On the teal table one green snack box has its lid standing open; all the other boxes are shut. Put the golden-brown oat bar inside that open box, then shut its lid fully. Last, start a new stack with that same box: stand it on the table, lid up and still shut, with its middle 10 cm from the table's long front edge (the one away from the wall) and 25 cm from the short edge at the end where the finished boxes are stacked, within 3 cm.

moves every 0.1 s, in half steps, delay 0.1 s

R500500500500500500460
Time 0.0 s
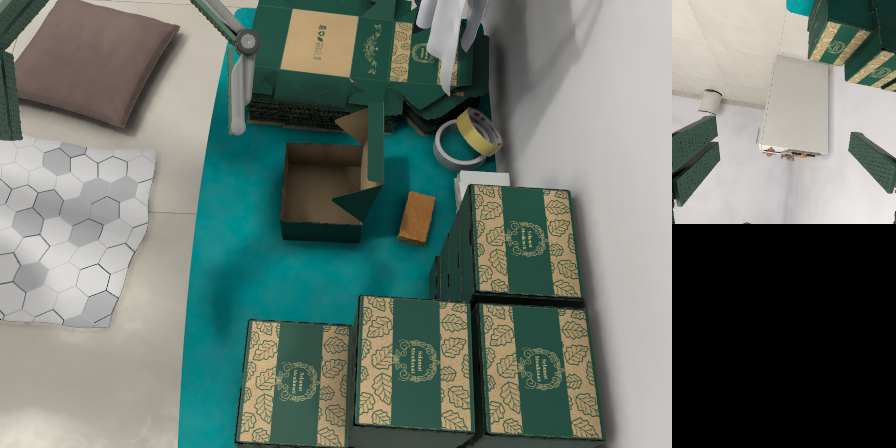C563 R464610323505556417599510513164e355457390

R504512508504500498460
R509528523510500495460
R514548537518498493500
R517566551527498490500
R521576557533498488460
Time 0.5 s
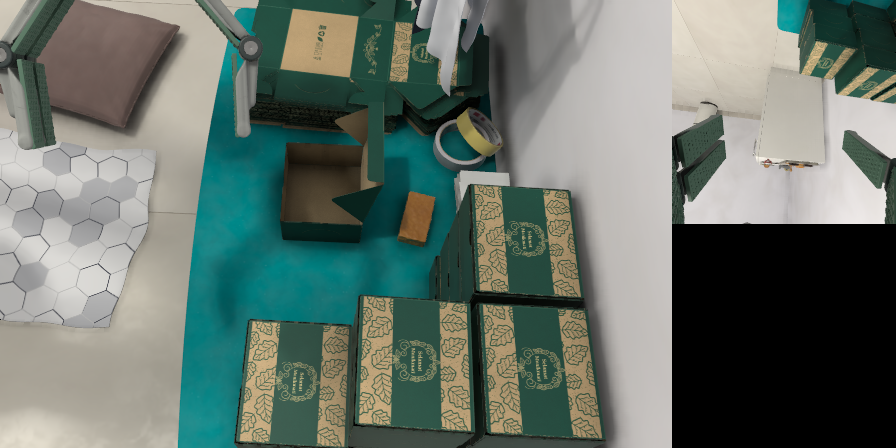C563 R467620331509564424599502514131e357459391

R522576559535498488460
R522578559535498488460
R522578559535498488472
R522578559537498488500
R520578561537498488500
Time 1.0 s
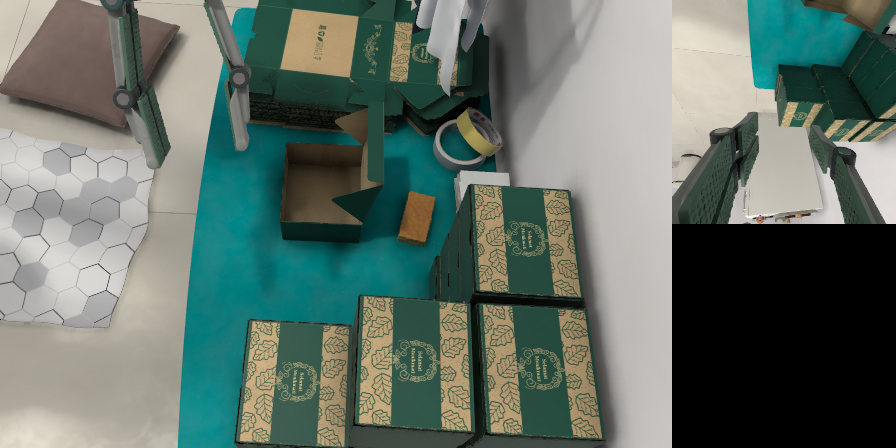C563 R473642348518582445598487513071e363464391

R522578559537498488500
R522578559537498488500
R521578555537500490500
R523580553535500492500
R523584550533498492500
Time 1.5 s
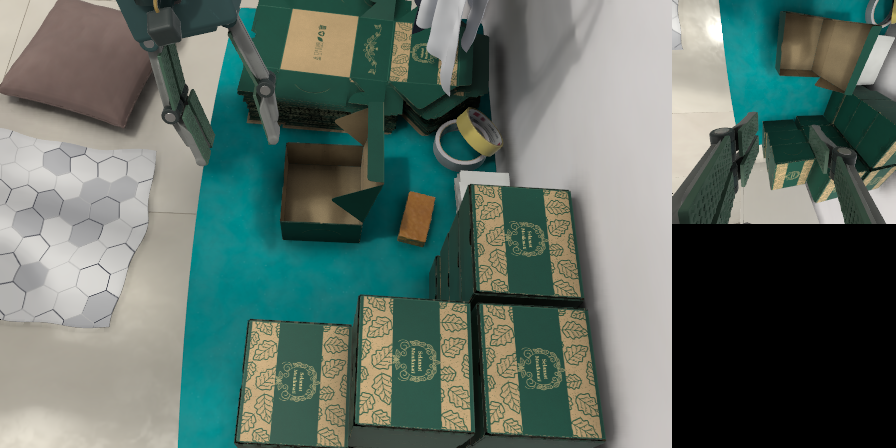C563 R478662362526591468596475507071e370470389

R521586547531498492500
R522588541527498492500
R520590535524498493500
R520590529522498495500
R520586525520500497500
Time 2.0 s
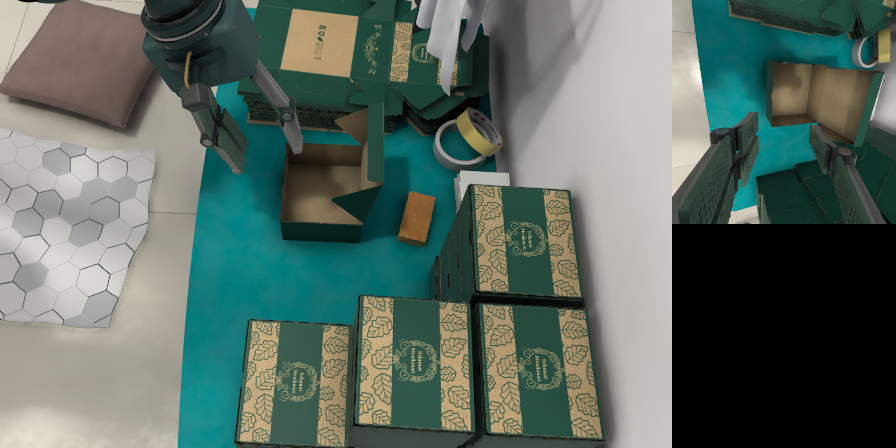C563 R485690375535593491594465501071e385491386

R515572519516500499500
R511552511510498499500
R506530506506498498500
R502510502504500500500
hold
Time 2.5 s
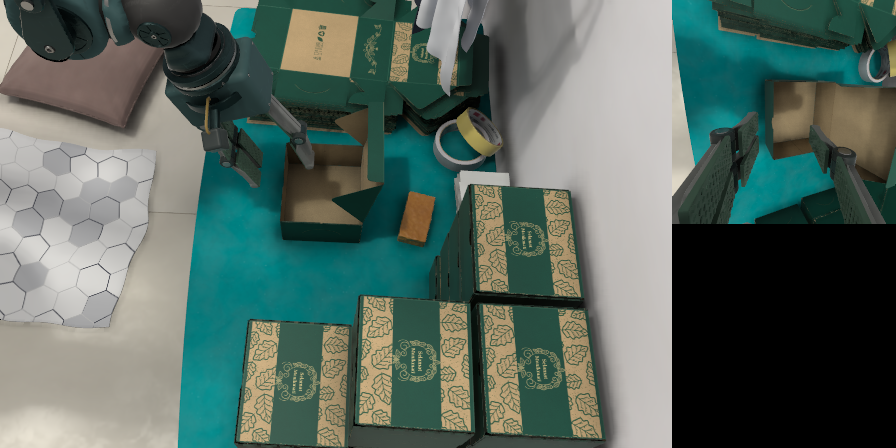C563 R488702378536593499593464498071e392502384

hold
R500504500
R500520500500500502500
R498540498
R496558498500500504500
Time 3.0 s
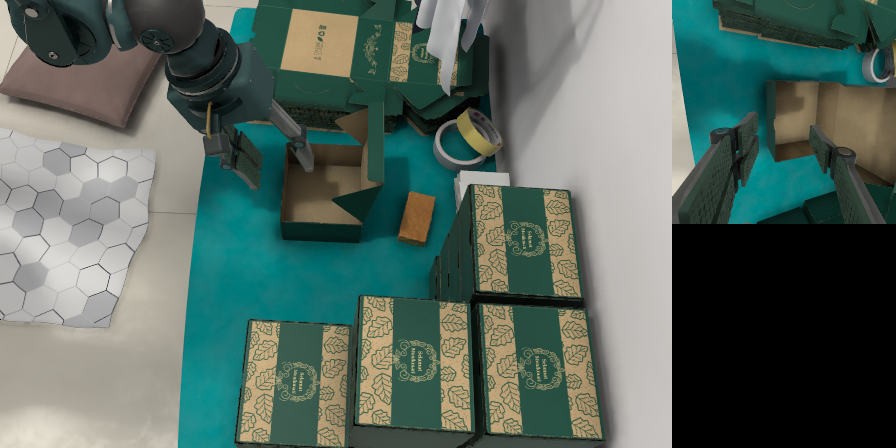C563 R488705378535594499594465498071e392503384

R492566498500500506500
R488558497500500506500
R482542497500500508500
R474522498501500510500
R468508500501500510500
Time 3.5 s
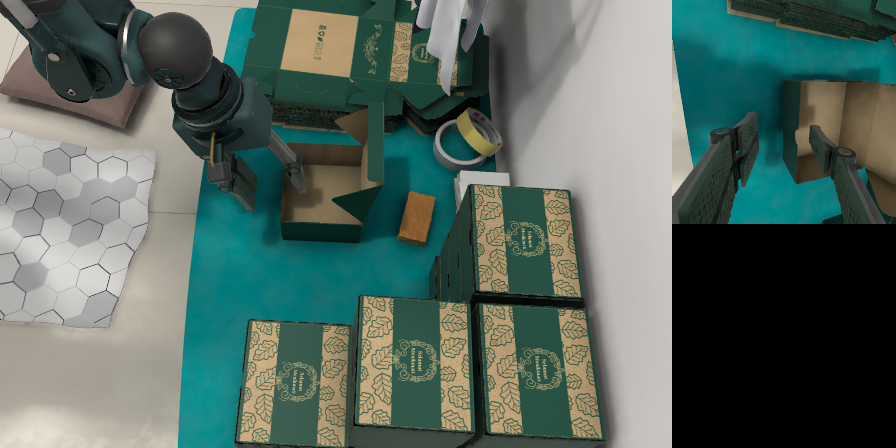C563 R484720378531595499595469498071e398516383

R462498502499500512500
R460496502499500514500
R456496501501500512500
R456496501501500512500
R460496502499500512500
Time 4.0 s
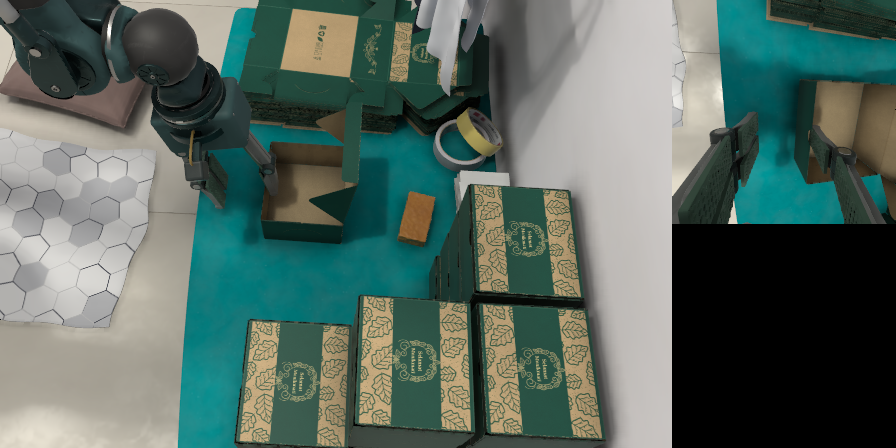C563 R471719378520598500598480498071e397513383

R468498500499500512500
R482498501
hold
R500500500
hold
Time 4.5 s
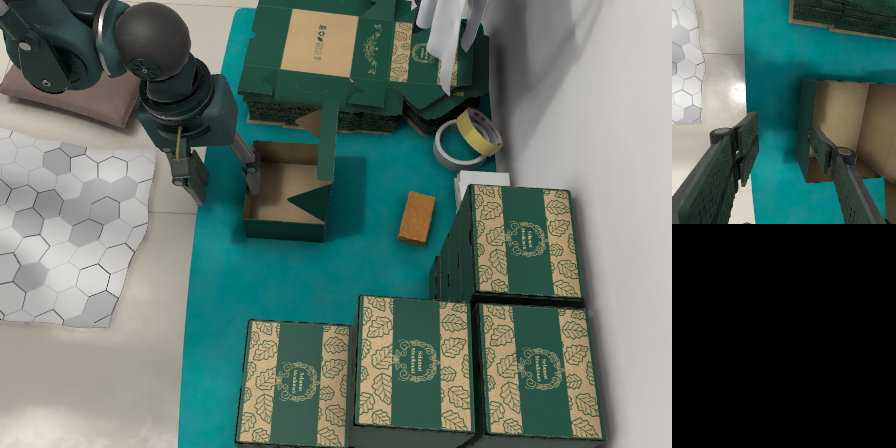C563 R467719378516599499599484498071e396511383

R500496500
R506478500500500498500
R512456499500500496500
R518434497500502494500
R524418495500502492500
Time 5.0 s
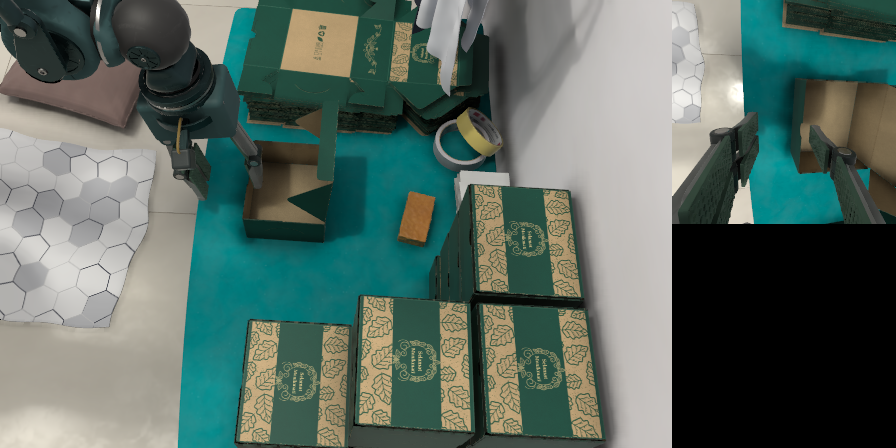C563 R470710378518598499598482497071e393504383

R528410496501502490500
R532410496503504488500
R543412493503504488500
R553418491503504488500
R565430490505506488500
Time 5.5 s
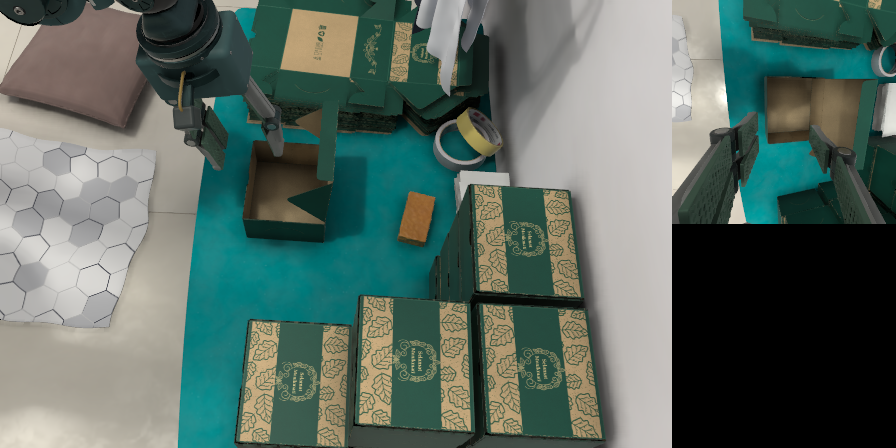C563 R479687376524597500597476494071e384489383

R575442487507506488500
R585458483509506491500
R591468482509506491500
R595480482506508492500
R597488480506508494500
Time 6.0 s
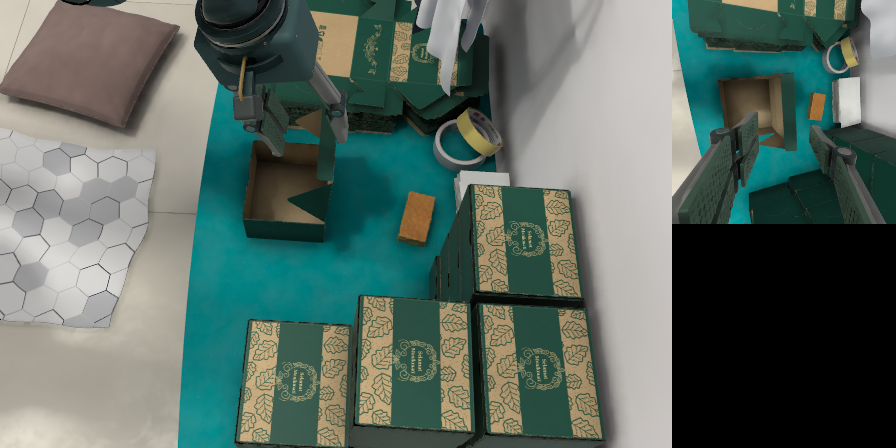C563 R501674372529596505595472486071e381485380

R599502480506508498500
R595512482504510502500
R589534487502510504500
R577554491502508504500
R562576496500504504500
